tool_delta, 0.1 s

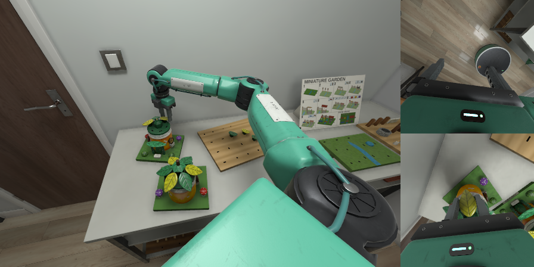R -169 438 603, 0 100 1, 81 1 -58, 40. L -583 282 -151, 0 100 0, 79 0 61, 110. Base. Head -38 42. Camera 595, 0 67 74, 100 0 0

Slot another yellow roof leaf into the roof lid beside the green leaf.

R500500500500500500515 L500500500 B500500500
